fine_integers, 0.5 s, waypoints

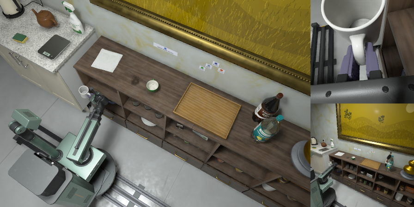R 485 256 80, 4 89 -46, 100 -4 0, 14. Base. Camera -60 -706 1764, 40 24 -89, 51 -86 0
48473,25632,7975,-15881,-15282,-9706,1387,0,0,0

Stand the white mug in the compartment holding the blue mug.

59955,25993,7985,-18911,-12683,-11493,22,-2,-13,0
